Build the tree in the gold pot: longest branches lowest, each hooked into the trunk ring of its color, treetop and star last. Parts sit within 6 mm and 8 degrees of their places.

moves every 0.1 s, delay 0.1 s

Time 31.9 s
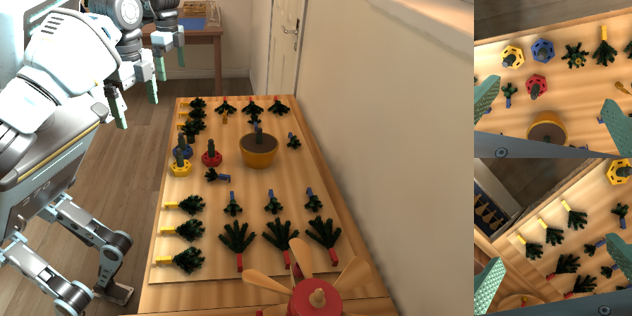C537 R444588404499600500536501593110e404569350 L450596487501600500536500593110e398564539

hold
R500501500 L500501500
Re499496498 Le500498501
Re499494496 Le500494502
R500500500e500493495 Le501491503
Re501493494 Le501490504
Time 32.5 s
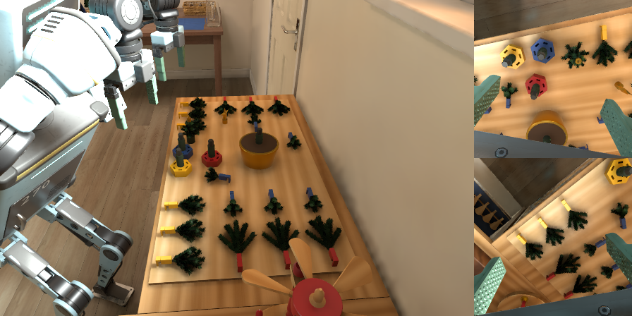C537 R444588404500600499536501593110e403568349 L450596487501600500536500593110e398562540

Re501491494 Le501489505
Re501490494 Le501488505
Re501490494 L500501500e501487505
Re501490494 Le501487505
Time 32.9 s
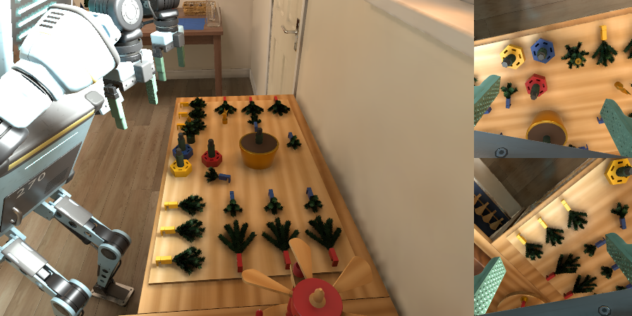C537 R444588404500600499536501593110e404563346 L450596487501600500536500593110e399556542

Re501489494 Le502486505
Re501490494 L499500499e502487504
R500500500e500490495 Le501488504
Re500492497 Le501490503
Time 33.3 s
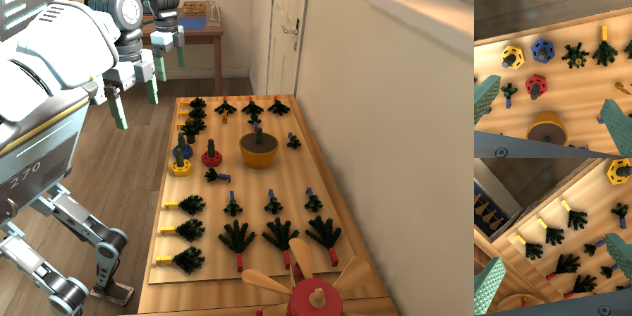C537 R444588404499600500536501593110e404558344 L450596486501600500536499593110e400551544

R500499500e500493497 Le501492502
Re500495498 L500499501
hold
hold
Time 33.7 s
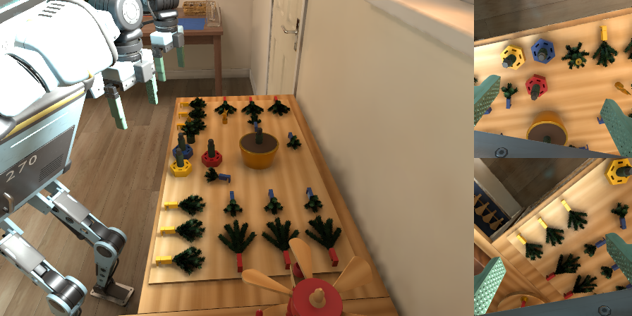C537 R444588404500600500536501593110e404556343 L450596487501600500536499593110e400548545

hold
hold
R497501495
R493504487500502500500
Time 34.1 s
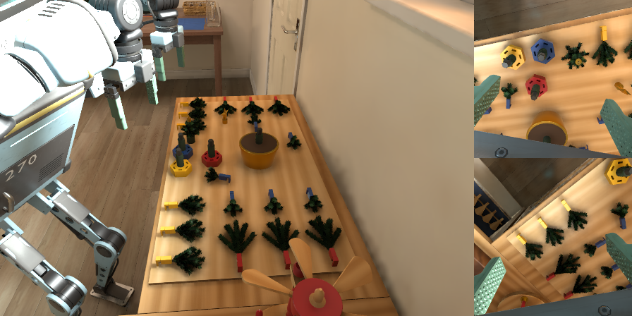C537 R444588404500600499536501593110e404556342 L450596487501600500536499593110e400548545

R486510473500512500500
R479515459500524500500
R474518449500534500500e474502445
R472519445501539501500e467502444
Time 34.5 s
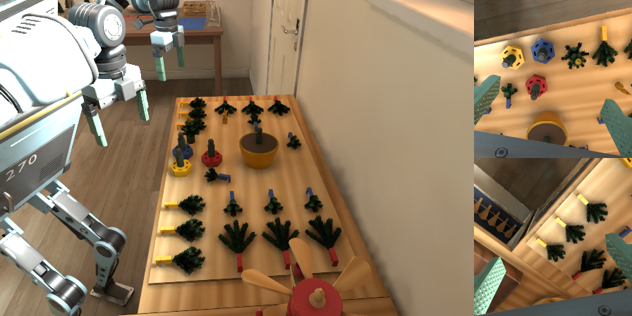C537 R435595388500600499563500577110e396558324 L450596487501600500536500593110e400548545

R471519445501541501500
R472520446500542501500
R472520445500542501500
R472520445500542500500e451511458
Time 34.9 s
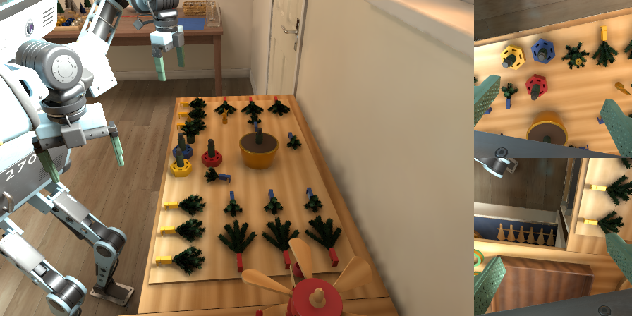C537 R422603364500600500597500526110e378562302 L450596487501600500536500593110e400548545

R472520445500541500500e448512463
R472519446500540501500e448517467
R473518449499536501500e450520472
R476517454499530501500e456525477
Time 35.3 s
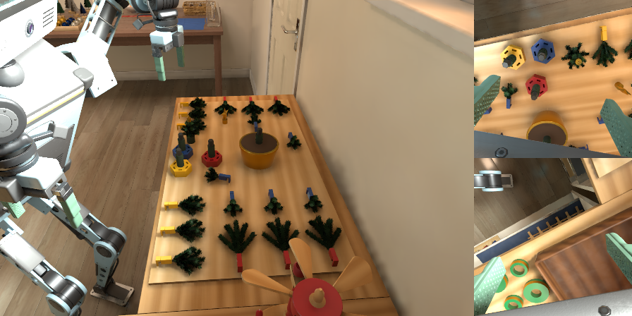C537 R409612341500600500594500467110e355569288 L450596487501600500536500593110e400548545

R483512468500517500500e470523485
R491507482500506500500e484516492
R497502493
hold
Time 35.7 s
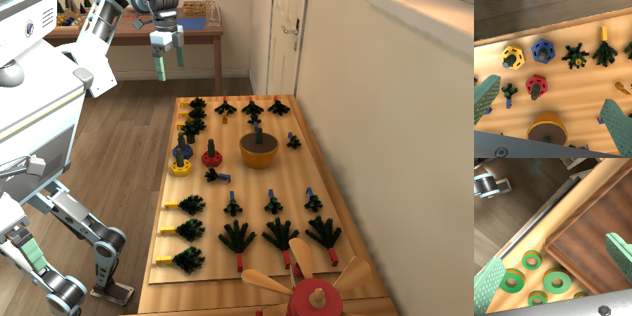C537 R404616332500600500588500452110e346576284 L450596487501600500536499593110e400548545

R500499500
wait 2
L500500500500499500500
L501501502499497500500
L501501504498495500500
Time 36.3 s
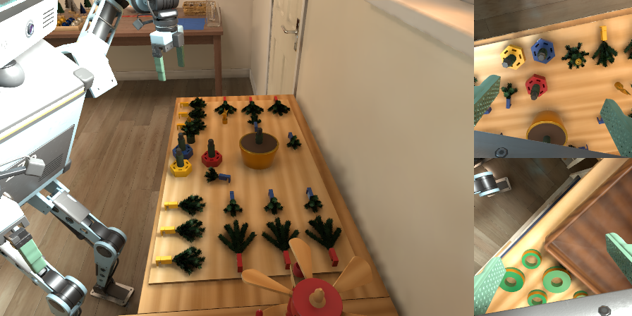C537 R404615332500600500588500453110e346576284 L450596487501600500535500594110e400548545

L502501507498492500500
L503502509497489500500
L503504510496486500500e496513511
L503505511496484500500e497516512
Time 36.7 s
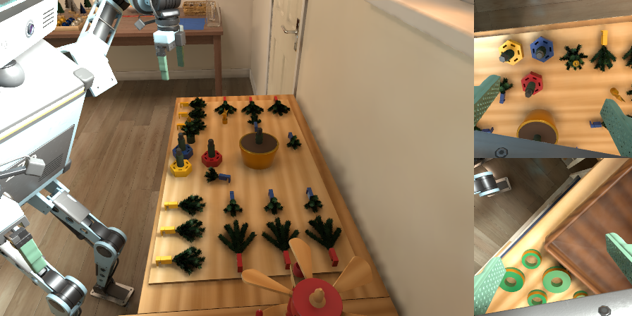C537 R404615332500600500588500453110e346576284 L451597490501600496522504598110e398552549

L504506513495482501500e496518512
L505507513494480501500e496520512
L505509513494478502500e497523513
L505511512494476504500e499524512
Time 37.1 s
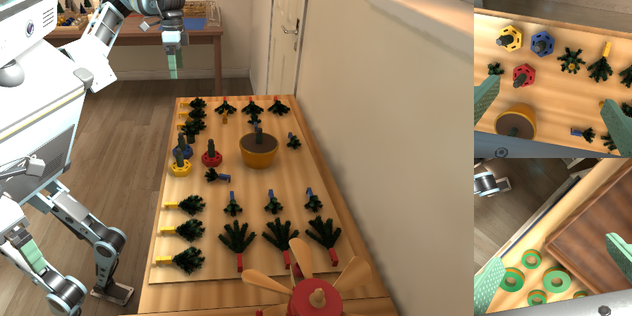C537 R404615332500600500588500453110e346576284 L453600495502599488493512599110e397561554

L506514510493476505500e501526511
L507516508493476505500e502528511
L508517505493475506500e505530510
L508518502494475508500e509530508
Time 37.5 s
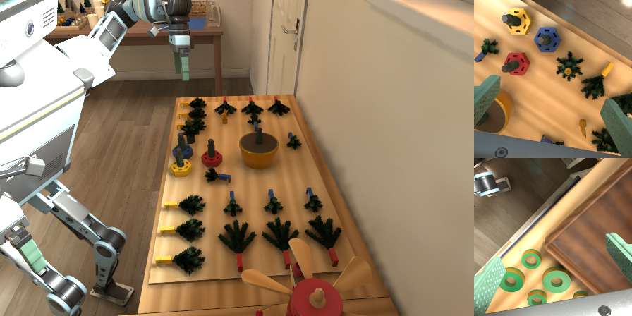C537 R404615332500600500588500453110e346576284 L456606500501597477457521588110e398573559

L509519499494475509500e513531505
L510519495495475510500e515530503
L511519491496476510500e517528501
L511519487497477511500e521525498
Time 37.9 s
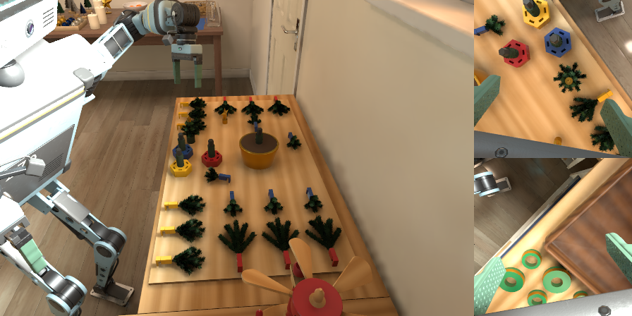C537 R404615332500600500588500453110e346576284 L460614498497595468425519563110e404586560

L511518484498478511500e525523495
L511516482500480511500e525519493
L512514480502480510500
L512513479503480510500
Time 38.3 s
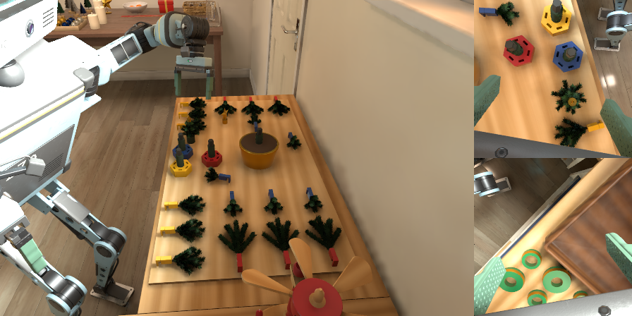C537 R404615332500600500588500453110e346576284 L465622491492593465407505535110e415595557

Re500500501 L511510478505481509500e527508487
L510508478506482508500e528503486
Re500500500 L511506477508480507500e528498484
L511505479509482506500e526495485
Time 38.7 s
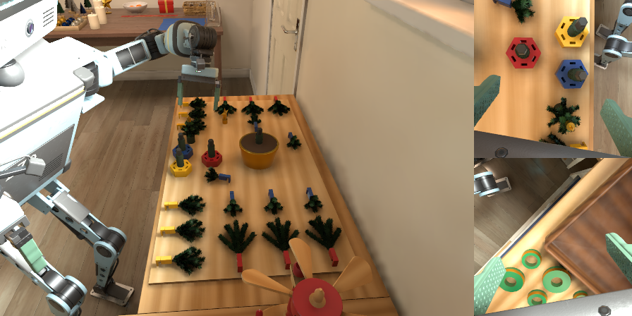C537 R404615332500600500588500453110e346576284 L469626482489595470401491508110e427597550

L510503483509483504500e523492485
Re500499501 L509502485509484502500e520490485
L508500487509484501500e517490485
Re501502500 L508498489509485500500e516487486
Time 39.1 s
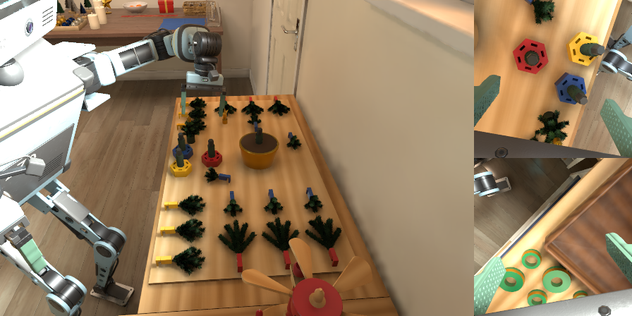C537 R404615332500600500588500453110e346575284 L473628475490597479402486484110e433594545

L508498490509486499500e513486487
L508498493508487498500e511485487
L507496495507488498500e509487489
L506496496506489498500e507489491
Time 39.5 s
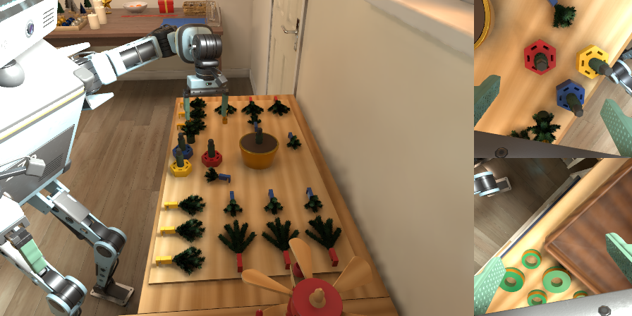C537 R404616332500600500588500453110e346576284 L477626470495599491409492460110e440587538

L505497497506491498500e506490492
L504497498505493498500e504491494
L503498499503494498500e502493496
L503499500502496498500
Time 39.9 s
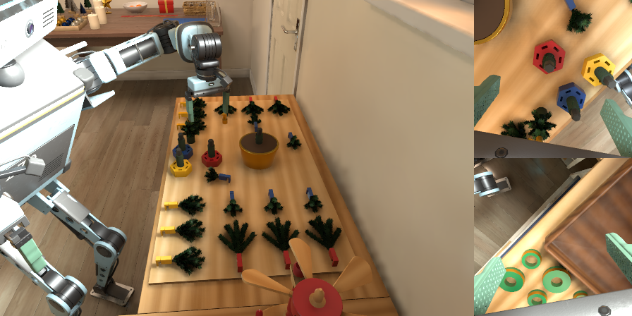C537 R404615332500600500588500453110e346576284 L479625469499600498415498448110e442583535

L502499500501498499500
hold
hold
L499501500500500500460
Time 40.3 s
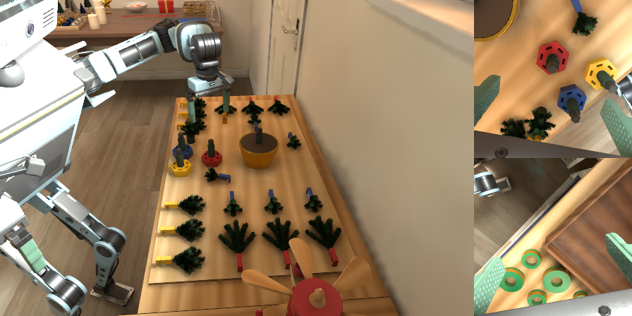C537 R404615332500600500588500453110e346576284 L480625469500600500416500445110e442583535

L499507500501500500460
L500515500501500500460
L500529499500501500460
L499540500500501500466
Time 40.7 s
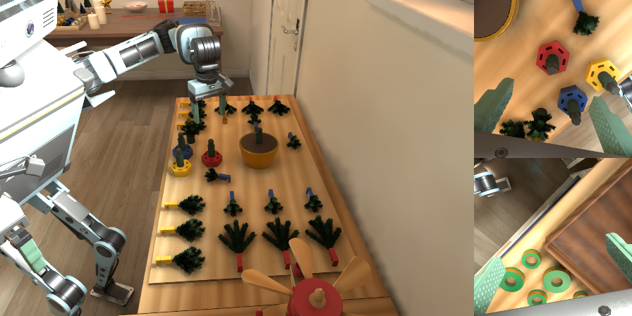C537 R404615332500600500588500453110e346576284 L479629469500600501416500445069e442585535

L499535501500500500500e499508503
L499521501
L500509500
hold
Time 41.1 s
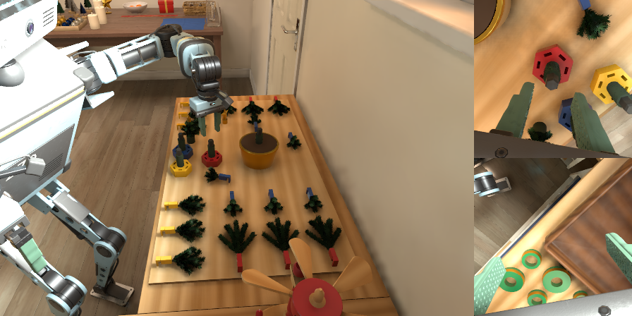C537 R404615332500600500588500453110e346576284 L479642469500600501416500445042e442588536

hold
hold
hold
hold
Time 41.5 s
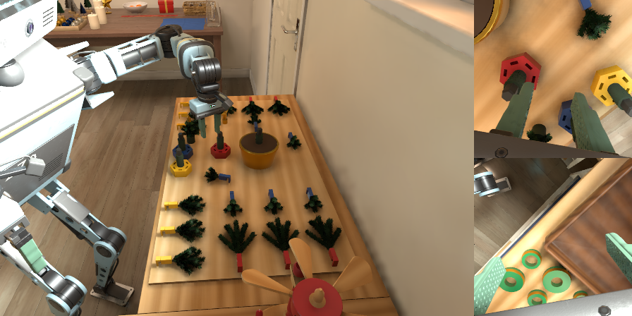C537 R404615332500600500588500453110e346576284 L479642469500600501416500445042e442588536

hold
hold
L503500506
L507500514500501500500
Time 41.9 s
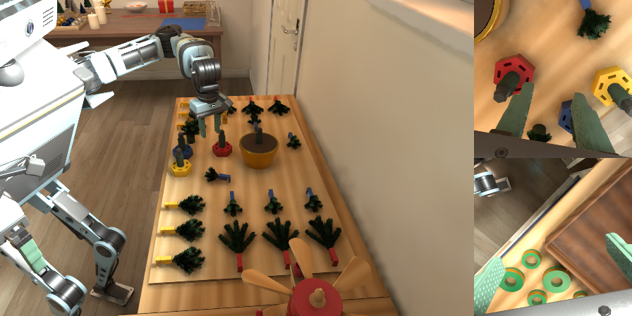C537 R404615332500600500588500453110e346576284 L479642469500600501416500445042e442588536

L514500527
L519500536499502500500
L517500531
L511500519500501500500
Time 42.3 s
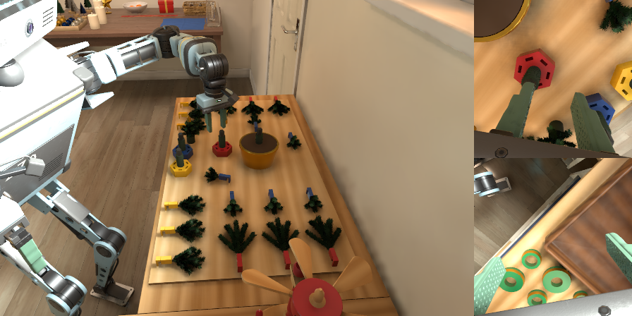C537 R404615332500600500588500453110e346576284 L485642479500600500415500447042e438590540

L505500509
hold
hold
hold
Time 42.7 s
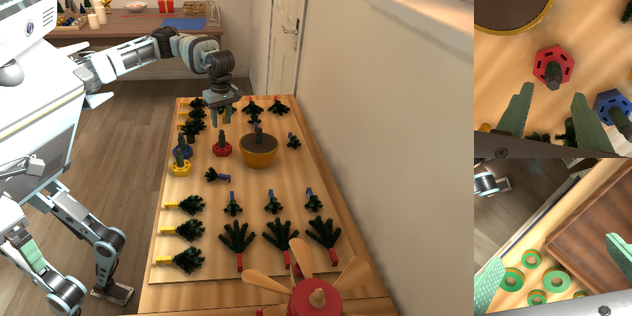C537 R404615332500600500588500453110e346576284 L488642485500600500415500448042e437591542

L500507499
L500516499
L500523500
L500524500
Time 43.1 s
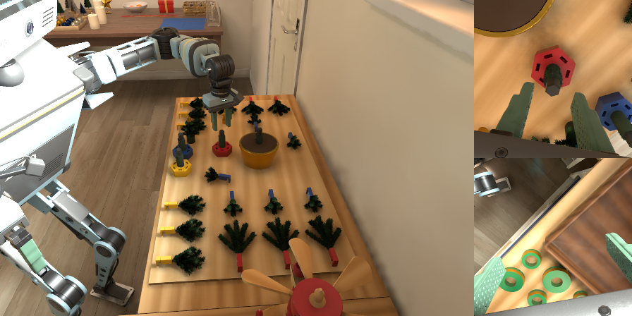C537 R404615332500600500588500453110e346576284 L488648485500600500415500448042e437592542

L499518499
L500510499500500500460
L500504500500500500460
L500501500500500500460
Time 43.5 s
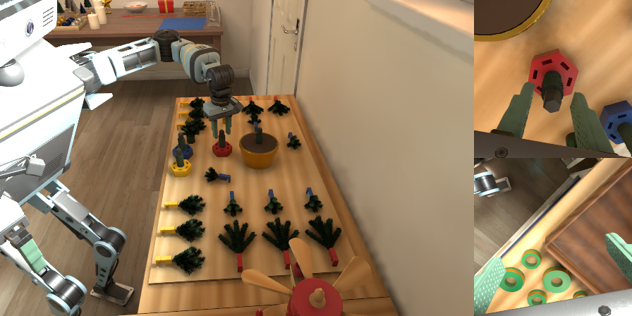C537 R404615332500600500588500453110e346576284 L488653484500600500415500448026e438594541

hold
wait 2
L500499500
L500493500
Re500500500 L501484499e500492499
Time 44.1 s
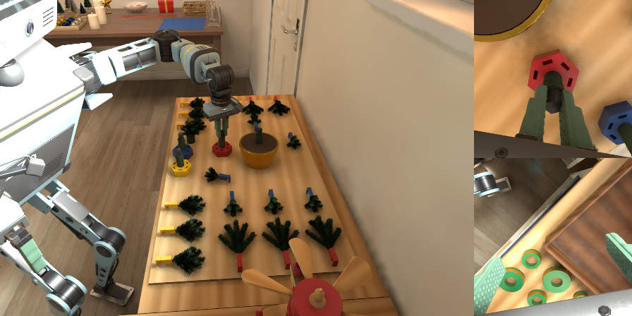C537 R404615332500600500588500453110e346576284 L488653484500600500415500448015e437593541

L507465494
L515448487
L527443474500499500500
L538447462501498500500
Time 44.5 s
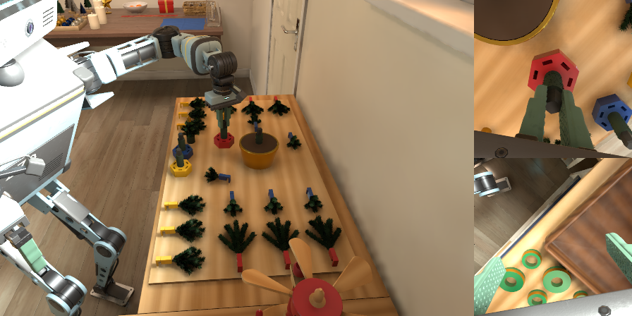C537 R404615332500600500588500453110e346576284 L492636480500600500415500447015e443586535

L543457457e534474446
L541469459500499499500e528477446
L529481472
L516491485500499499500
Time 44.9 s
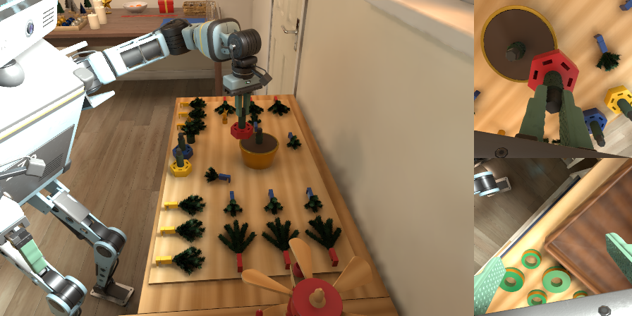C537 R404616332500600500588500453110e346576284 L509619462499600500416500446015e454577513

L507498495
hold
hold
hold
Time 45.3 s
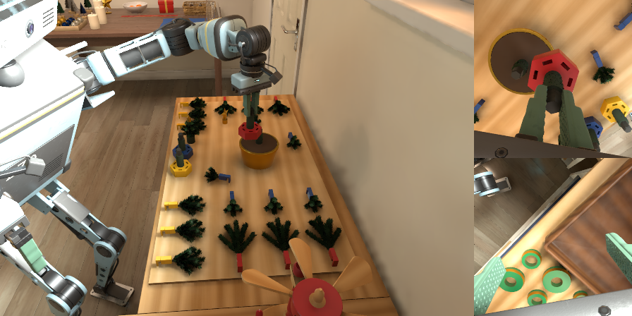C537 R404615332500600500588500453110e346576284 L511618460500600500416500445015e455577510

L501500503
L504501506
L509502514
L513502520
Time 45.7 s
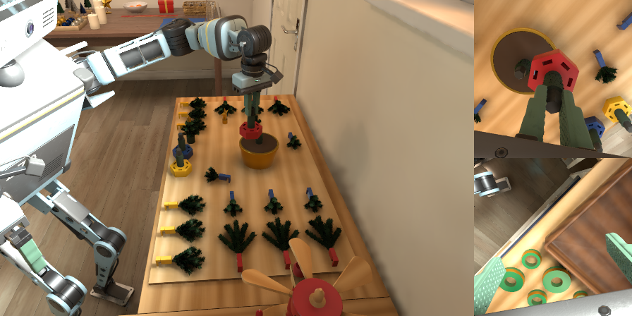C537 R404615332500600500588500453110e346576284 L513618463500600500416500445015e455577511

L515502524
L515502523
L511501515
L506501508500500500500
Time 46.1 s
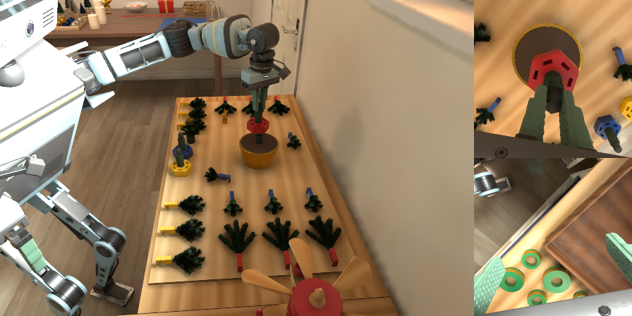C537 R404615332500600500588500453110e346576284 L519619472500600500416500445015e455579511

L503502503
L501503501
L500506500
L499507500
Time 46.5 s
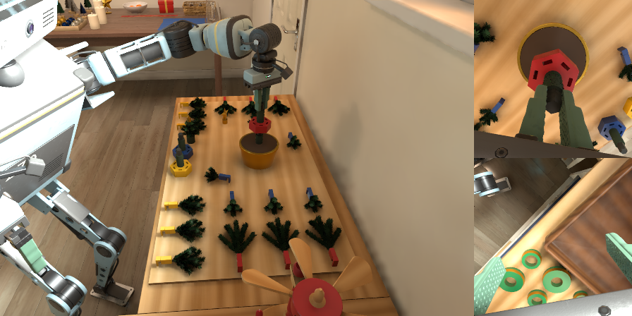C537 R404615332500600500588500453110e346576284 L520620473500600500416500445015e456579511

L499505500
hold
L500500500
hold
L500501500
L500507500
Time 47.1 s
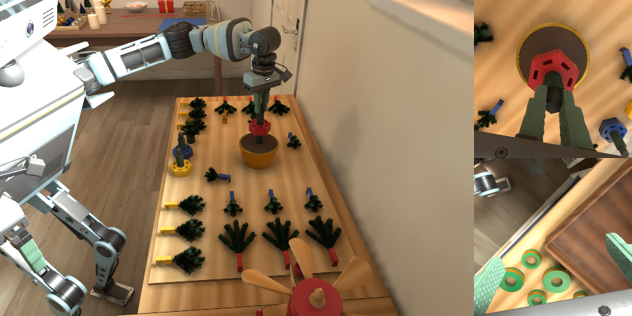C537 R404615332500600500588500453110e346576284 L520622473500600500416500445015e455580512

L500513500
L500511500
L500505500500500501513
hold
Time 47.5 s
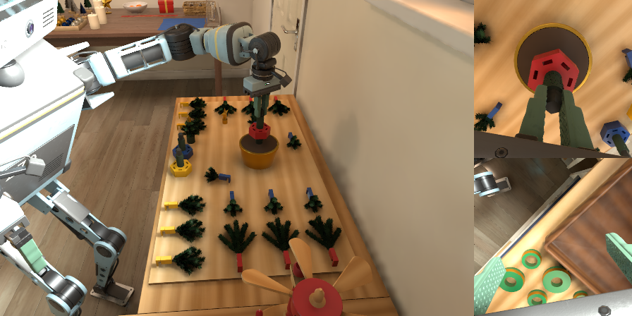C537 R404615332500600500588500453110e346576284 L520626473500600500416500445015e456582513

L500502500500500500500
hold
L500501501500500500506
L499497501
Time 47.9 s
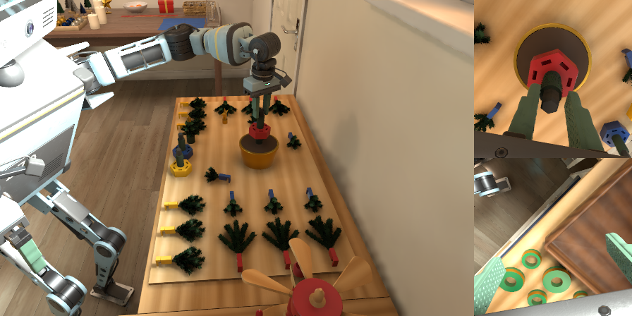C537 R404615332500600500588500453110e346576284 L520626473500600500416500445034e456582512

L494491501
L478489501499498499500
L462493499498494498500
L453507488496488496500e479502536
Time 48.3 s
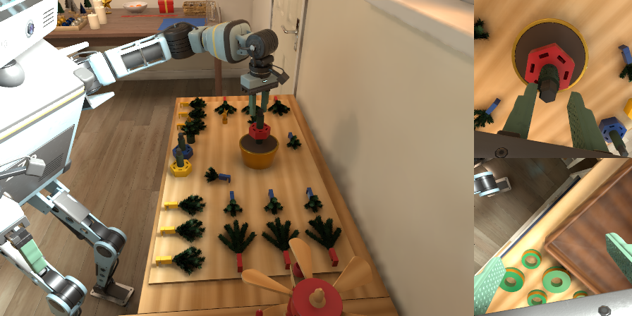C537 R404615332500600500588500453110e346576284 L514623473501600499418500443035e452581521

L452522475494482495500
L459533466493479494500
L466538462492477493500
L475541459493477491500
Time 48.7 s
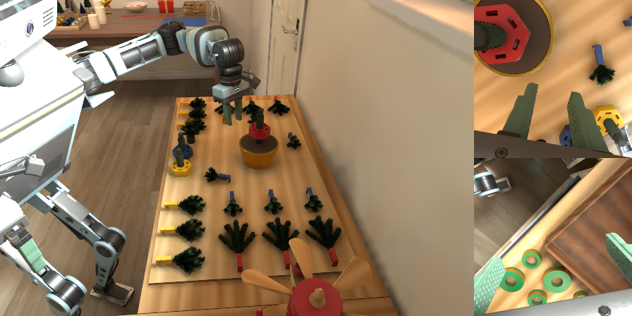C537 R404615332500600500588500453110e346576284 L495633463511599492436501423034e446585530

L483541459494477491500
L492541461495478491500e516508480
L501539468496481492500e518507476
L503529481497488495500
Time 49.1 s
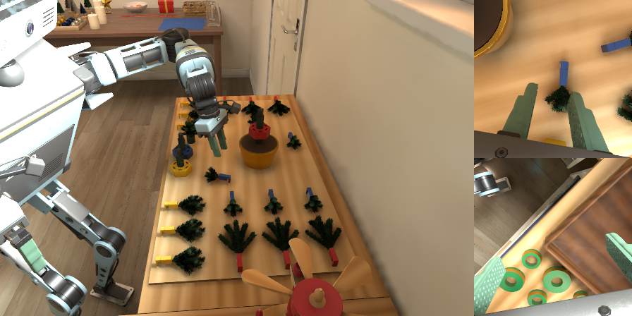C537 R404615332500600500588500453110e346576284 L489651446527596491465501406034e452589522

L502517493498494498500
L501506499
hold
L501500500
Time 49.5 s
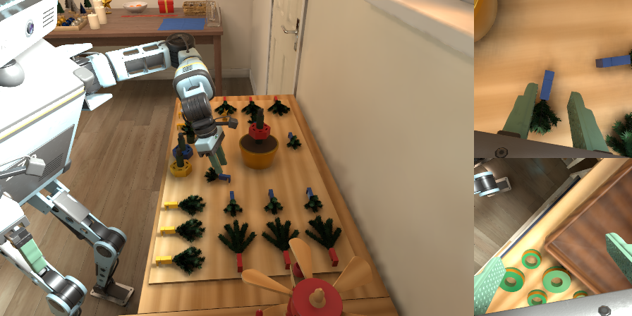C537 R404615332500600500588500453110e346576284 L490657443531595491473500404034e453591520

hold
L500500500
hold
L500504501
L502511502
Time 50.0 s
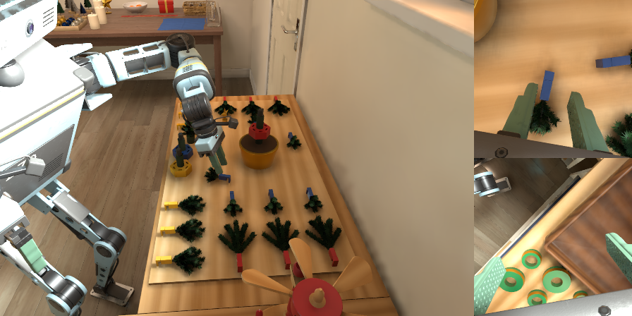C537 R404615332500600500588500453110e346576284 L490657443531595491473500404034e453591520

L502519503
L502524503
L501522502
L500515501
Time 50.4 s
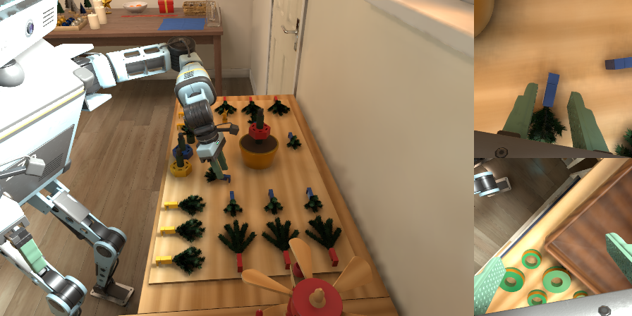C537 R404615332500600500588500453110e346576284 L491664444531595491473500404034e454595520

L500507500500500499466
hold
hold
hold
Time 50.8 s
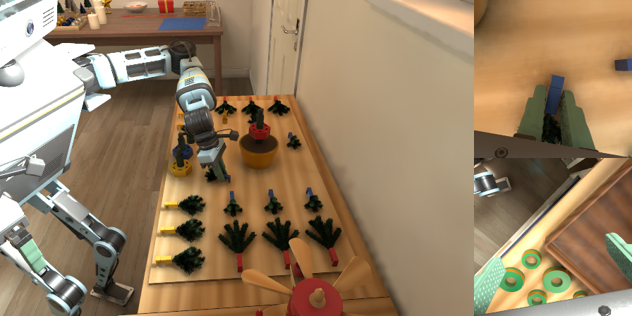C537 R404615332500600500588500453110e346576284 L491669444532594491473500404012e454597520

hold
hold
L500497500500499500500
L499493500500498500500
L489486498500493500500
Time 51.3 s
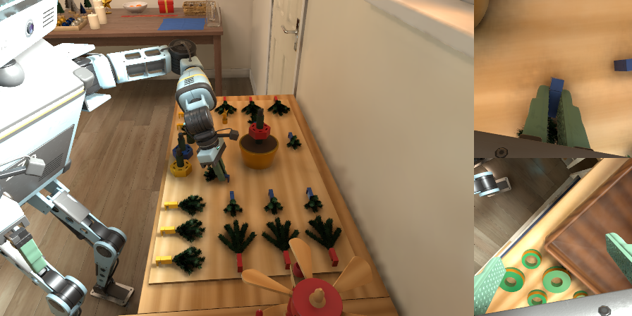C537 R404615332500600500588500453110e346576284 L491667444532594491474500403011e454596520

L474480494500485500500e503489493
L460480489501480500500e507488486
L449486486501477501500e511491477
L450500486500477501500
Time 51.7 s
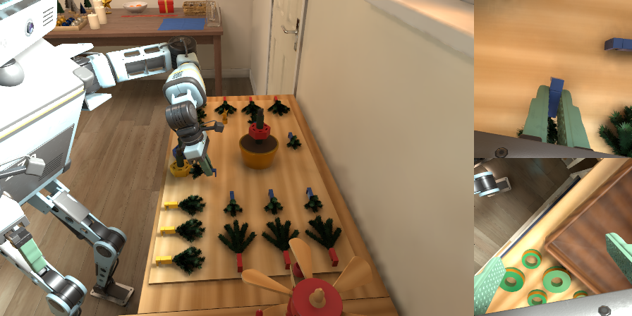C537 R404615332500600500588500453110e346576284 L475660440533594500501500400011e456592515

L457516489500478501500
L472521493500484500500
L487519497500492500500
L497512499
